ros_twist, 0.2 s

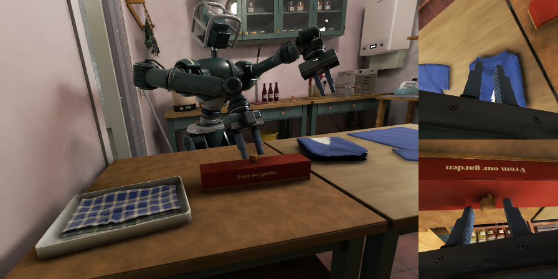R 549 -341 912, 45 -13 -88, 27 96 0, 45. L 631 -49 1066, 43 -19 -88, -88 -30 -36, 18. Base. Camera 888 -768 1105, -76 60 -26, 64 77 -8

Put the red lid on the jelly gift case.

right_twist: {linear: {x: -0.023, y: 0.003, z: 0.099}, angular: {x: -0.01, y: -0.02, z: 0.00}}
right_gripper: {position: 0.045}
left_twist: {linear: {x: 0.000, y: 0.000, z: 0.000}, angular: {x: 0.00, y: 0.00, z: 0.00}}
left_gripper: {position: 0.018}
cmd_vel: {linear: {x: 0.000, y: 0.000}, angular: {z: 0.00}}
